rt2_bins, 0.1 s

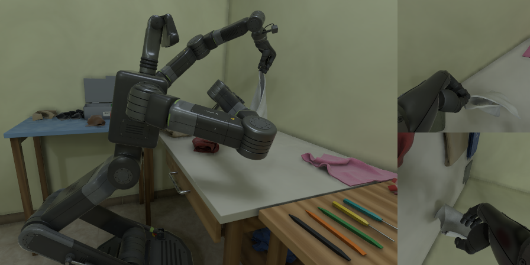R 480 63 965, 88 11 -46, -12 99 0, 35, tips 15 22 124, 21 72 125, 4 72 125, -12 73 122, -28 75 109. L 597 143 1153, -11 11 -99, -94 -33 7, 0, tips 14 -45 123, 21 -49 125, 4 -48 125, -13 -47 122, -28 -49 110. Base. Camera 105 -900 1139, 17 95 -26, 99 -17 4

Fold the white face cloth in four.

0 133 130 126 128 126 127 161 128 128 128 128 128 128 128 128 128 128 128 128 128 128 128 128 128 128 128 128 128 255 128 128 128 128 128 128 128 128 128 128 128 128 128 128 128 128 128 128
